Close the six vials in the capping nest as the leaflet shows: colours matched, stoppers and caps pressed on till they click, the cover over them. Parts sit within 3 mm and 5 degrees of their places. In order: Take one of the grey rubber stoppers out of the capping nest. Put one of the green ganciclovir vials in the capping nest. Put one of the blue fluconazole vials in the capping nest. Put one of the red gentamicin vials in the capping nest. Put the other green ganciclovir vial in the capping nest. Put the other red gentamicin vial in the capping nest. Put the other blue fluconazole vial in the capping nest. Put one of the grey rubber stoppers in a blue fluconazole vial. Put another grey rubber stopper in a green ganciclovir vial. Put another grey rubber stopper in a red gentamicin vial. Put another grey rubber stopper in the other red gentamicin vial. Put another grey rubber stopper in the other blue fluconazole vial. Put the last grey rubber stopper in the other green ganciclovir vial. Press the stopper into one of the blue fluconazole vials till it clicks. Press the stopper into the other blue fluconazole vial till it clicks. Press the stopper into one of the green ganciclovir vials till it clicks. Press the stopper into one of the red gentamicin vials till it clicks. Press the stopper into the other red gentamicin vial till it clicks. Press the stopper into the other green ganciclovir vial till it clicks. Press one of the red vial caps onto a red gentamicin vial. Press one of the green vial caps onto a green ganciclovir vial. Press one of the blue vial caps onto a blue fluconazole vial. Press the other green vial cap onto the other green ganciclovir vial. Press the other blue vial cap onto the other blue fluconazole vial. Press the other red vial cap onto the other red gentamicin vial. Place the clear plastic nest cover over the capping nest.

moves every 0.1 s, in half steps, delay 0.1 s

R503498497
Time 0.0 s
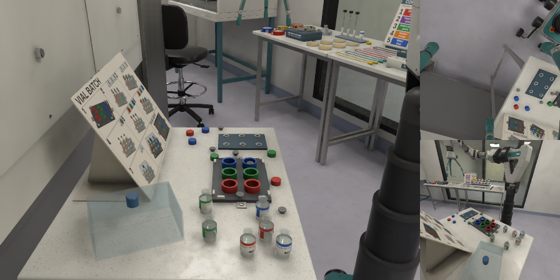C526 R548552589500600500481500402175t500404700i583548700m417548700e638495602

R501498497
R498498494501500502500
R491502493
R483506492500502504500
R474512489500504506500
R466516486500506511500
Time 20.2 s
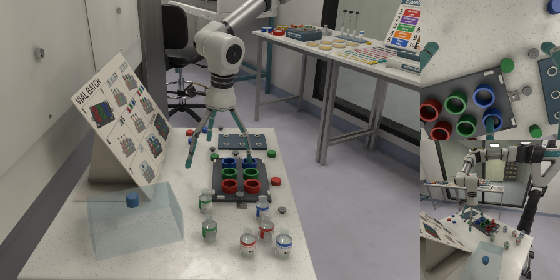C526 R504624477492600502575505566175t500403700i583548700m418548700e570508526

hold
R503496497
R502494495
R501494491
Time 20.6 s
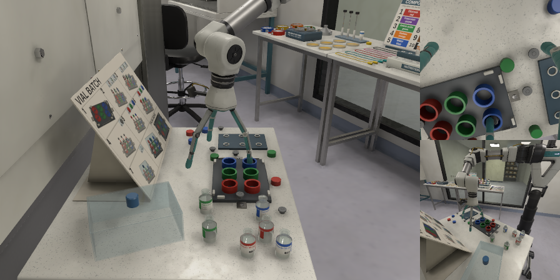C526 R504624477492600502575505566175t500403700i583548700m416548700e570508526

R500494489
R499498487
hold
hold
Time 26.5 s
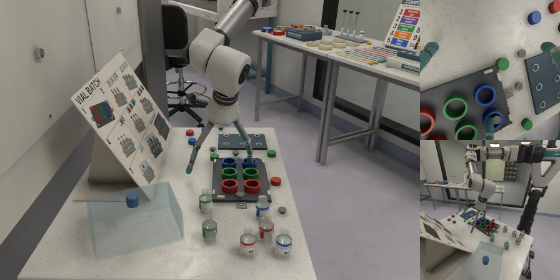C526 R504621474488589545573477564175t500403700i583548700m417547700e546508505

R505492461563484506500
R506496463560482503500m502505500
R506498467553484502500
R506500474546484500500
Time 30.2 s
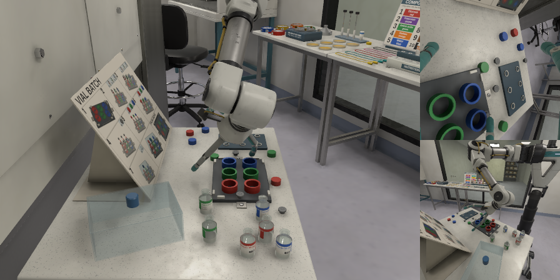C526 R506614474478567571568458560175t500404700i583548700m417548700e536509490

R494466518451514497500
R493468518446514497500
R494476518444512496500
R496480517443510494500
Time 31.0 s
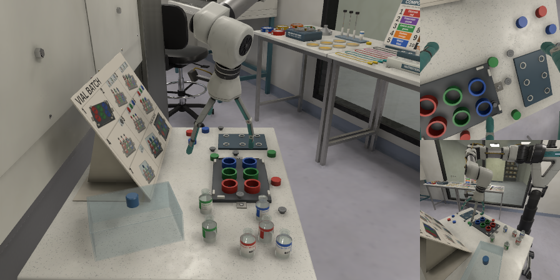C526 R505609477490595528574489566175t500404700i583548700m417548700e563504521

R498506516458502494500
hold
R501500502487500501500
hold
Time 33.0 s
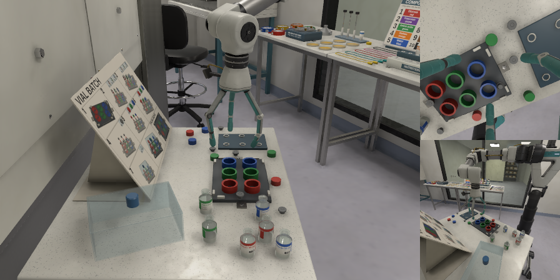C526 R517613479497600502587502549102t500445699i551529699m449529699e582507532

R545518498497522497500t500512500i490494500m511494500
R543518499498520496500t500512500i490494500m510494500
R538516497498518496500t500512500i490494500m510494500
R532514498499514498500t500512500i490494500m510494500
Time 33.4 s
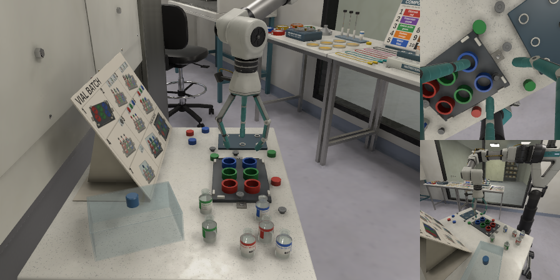C526 R524616479498600500592501539072t500461699i538522700m462522699e585507533

R527514497499512498500t500512500i489494500m510494500
R523512499499510498500t500512500i489494500m510494500
R519510499t500511500i489494500m511494500
Rt500505500i489494500m511494500
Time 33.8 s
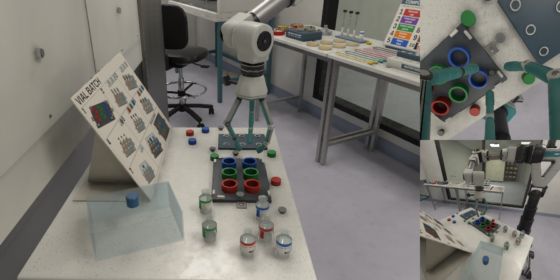C526 R528619479500600500595500532042t500476699i525514700m474514700e586507533

R508502499500502500500t500503500i495497500m505498500
Ri496498500m504498500
Rt500510497i490494496m511494496
Rt500501500i498499500m502499500
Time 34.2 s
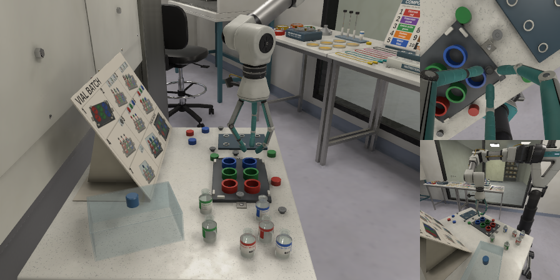C526 R529620479500600500595500531026t500481699i517510700m483510699e587507534

hold
Rt500493502i506504502m493503502
R501506497
R501516497m498501500
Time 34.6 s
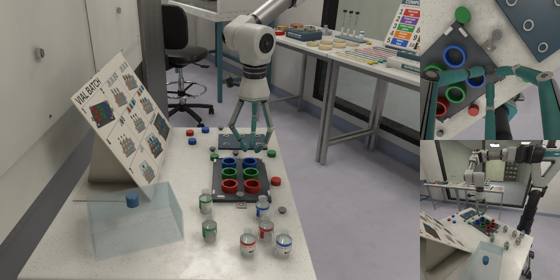C526 R529620479500600500595500531024t500482699i515509699m484509699e587507534

R503526497
R504530498
R504526498
R504522498
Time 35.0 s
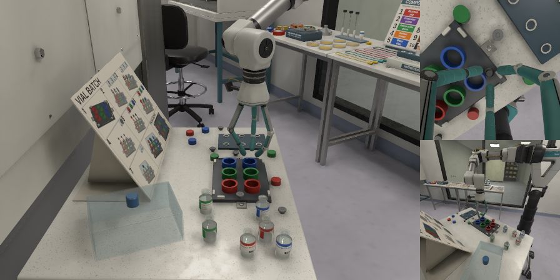C526 R528623478500600500595500531028t500480700i517510699m482510699e585508533

R502516499
R502512499
hold
hold
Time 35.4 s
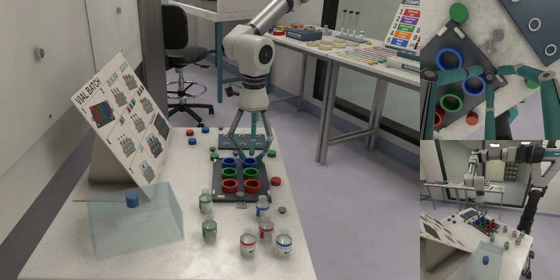C526 R528627479500600500595500531028t500480700i517510699m482510699e583508532

hold
hold
Rt500505500i496497500m504498500
hold
Rt500505500i496497500m504498500
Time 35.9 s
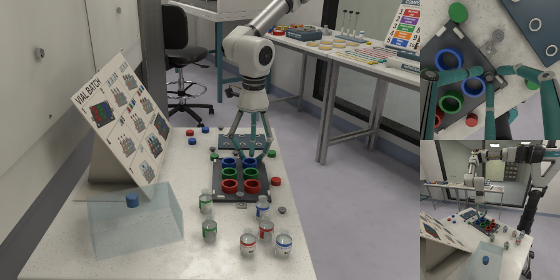C526 R528627479500600500595500531023t500482700i516509699m484509699e583508532

Rt500505500i496498500m504498500
Rt500505500i496498500m504498500
Rt500505500i496498500m504498500
Rt500505500i496498500m504497500
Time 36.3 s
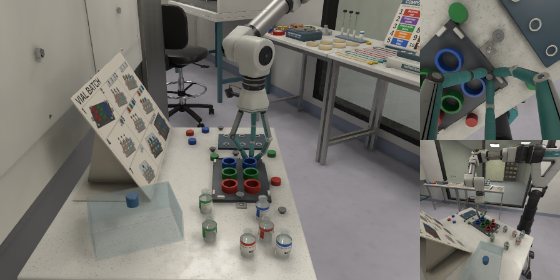C526 R528627479500600500595500531011t500489700i510506699m489507700e583508532

Rt500500499i496498500m500499500
Ri496497500
R504498498t500505498i496498498m505497498
Rt500508499i496498498m508496498
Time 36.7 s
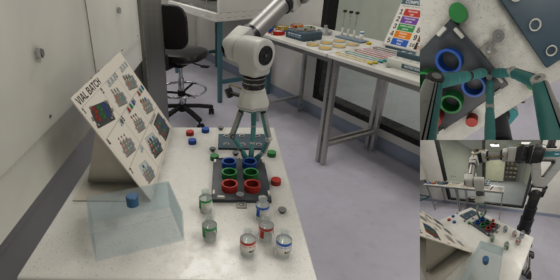C526 R528627479500600500595500531009t500489699i507504700m488506700e583508532

hold
Rm507496497
Rt500505498i496497498
R504480498m506495497
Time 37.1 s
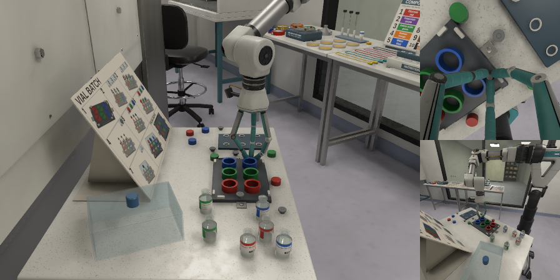C526 R528627478500600500595500531008t500491700i508505699m490507700e583508532

R504450498
R478430499
R435432499
R390456501500498500500e437494475
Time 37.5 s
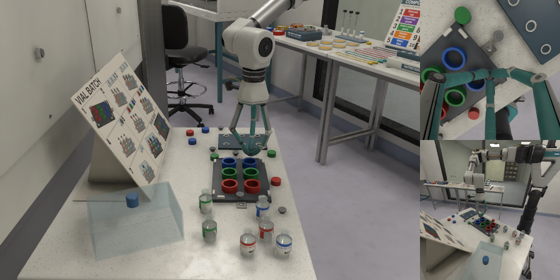C526 R526619479500600500595500531007t500491700i507504699m490507700e585507533

R355486501e398494454
R345514503e383494439
R345536503
R369552503501498502500
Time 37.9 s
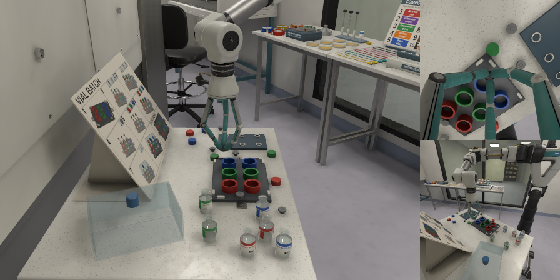C526 R506619479501600500595499532007t500491700i507504699m490507700e573507527

R405564501
R446556501
R476536499i496499499
hold
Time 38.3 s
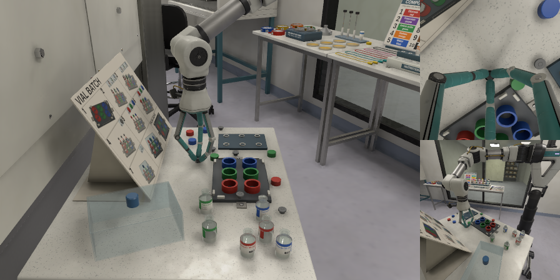C526 R490628480501600500594499533001t500494698i506503698m493504698e557509517

Ri498498500m503499500
R502504499
hold
hold
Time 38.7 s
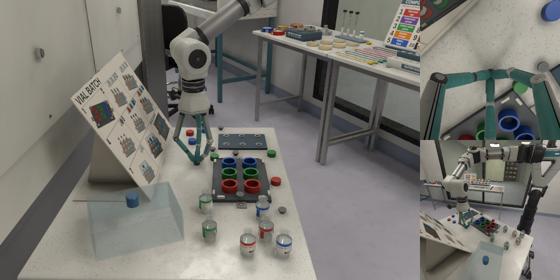C526 R490628479500600500594500533001t500494698i506504698m493504698e557509516

R502498499t500500499i499498499m501499499
R501494497t500494500i504501500m497501500
R503492497t500488501i509505501m491504501
Rt500487502i511506502m490505502
hold
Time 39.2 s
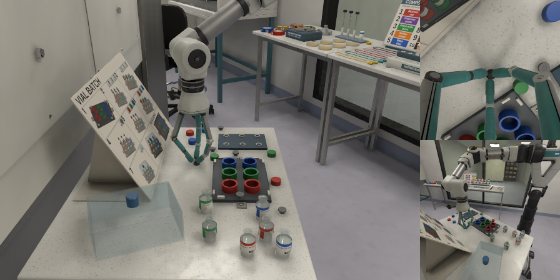C526 R490628479500600500594500533019t500483699i513508699m486508699e557509516

hold
R504496498m499501500
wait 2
R504502505
R507508510
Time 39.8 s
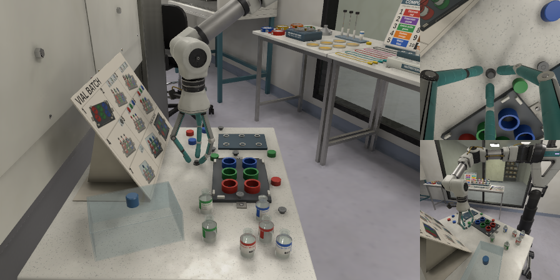C526 R490628479500600500594500533027t500480700i517510700m483510700e557509517

R507512510
R507514506
R505510502
hold
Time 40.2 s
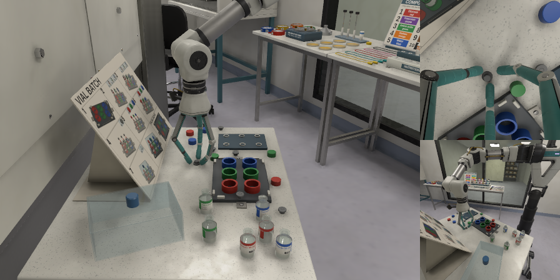C526 R490630481500600500594500533027t500480700i517510700m483510700e558510517

Ri501500500
hold
hold
R502496499
R502492499
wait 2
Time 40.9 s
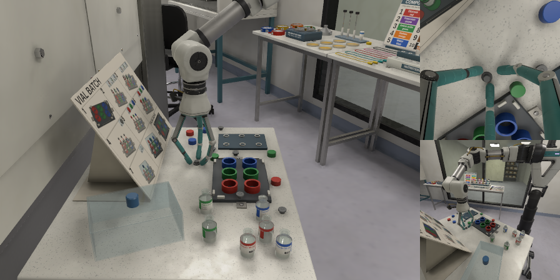C526 R490630481500600500594500533027t500480700i517510700m483510700e558510517

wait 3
Rt500501501m501499501
hold
hold
Rt500502501m502499501
Rt500502500
Rt500502500m502499500
Rt500503499m503498499
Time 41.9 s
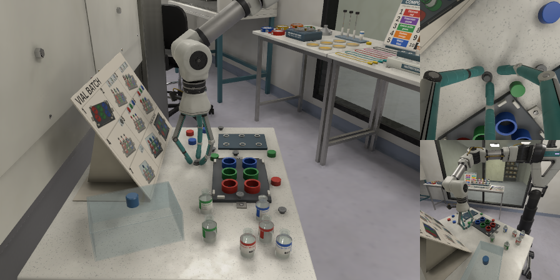C526 R490630481500600500594500533023t500483701i517510700m485508701e558510517

Rt500503500m503498499
hold
Rt500502500m502499500
Rt500503499m502499500
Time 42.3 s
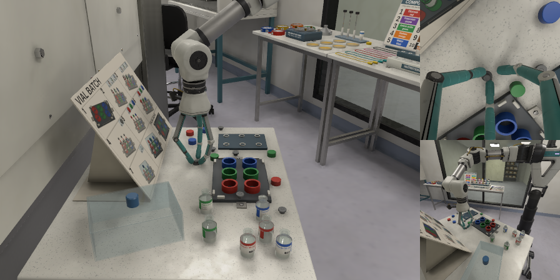C526 R490630481500600500594500533019t500486701i517510700m488507700e558510517

Rt500504499m502499500
Rm503499500
hold
R503496497502500499500t500503500m503497499
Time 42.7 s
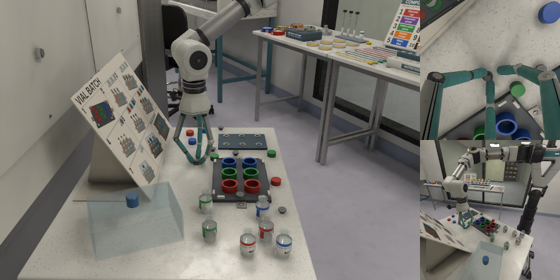C526 R490630481500600500594500533018t500488700i517510700m489507701e558510517

R503494492514500498500
R503488488530500494500m503496499
R501486482543500493500t500504499e432486437
R500486478550500490500
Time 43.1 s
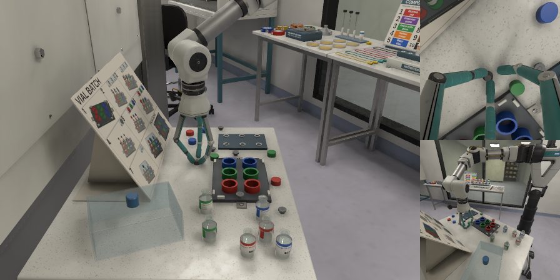C526 R490629481502599511594494533017t500489701i517510700m489507701e553509513

R497488477553500491500
R498490479553500491500e423508406
R498494479553500491500e427522400
R499498481553500491500e431534394
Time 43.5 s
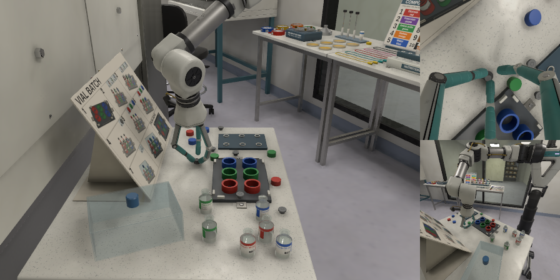C526 R490627479507592537594481529017t500489701i517510700m489507701e541508499

R500502480553500491500e434532385
R500506480551500492500e443538385
R500506485541500494500
R501506487528500495500
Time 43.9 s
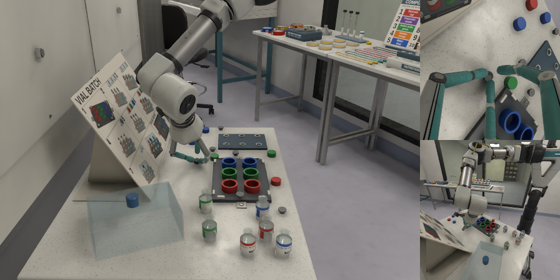C526 R490627478512579560592469522017t500489701i517510700m489507701e532513482

R502504490516500497500
R502502490
R500502489
R502502488
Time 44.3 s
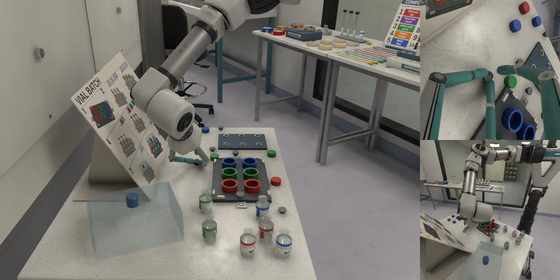C526 R490628477513574566592467520017t500489701i517510700m489507701e530515477

R501502487
R502502488
R501502491
hold
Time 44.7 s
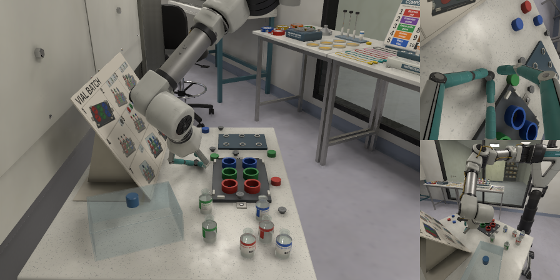C526 R489629475513574566592466520016t500489701i517510700m489508701e529516475

hold
hold
hold
hold
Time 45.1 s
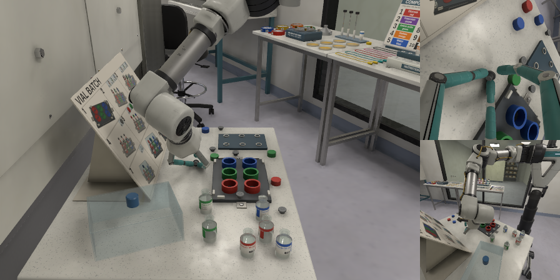C526 R489629475513574566592466520016t500490701i517510700m489508701e529516475

R502500495513500499500
R501502491526500495500
R500504485538500493500
R499504483540500492500
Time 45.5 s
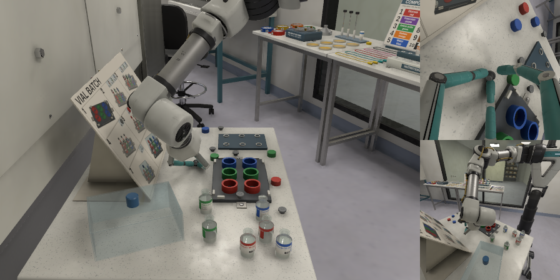C526 R489629475514569571592464518016t500490701i517510700m489508701e528518471

R501502487533500495500
hold
hold
hold
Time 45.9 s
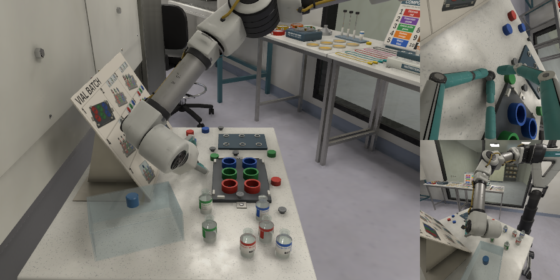C526 R489629474516556581590459511016t500490701i517510700m489507701e526525457

hold
hold
Rt500502499m503498499
Rt500501500m501499500
Rt500499500m499500500
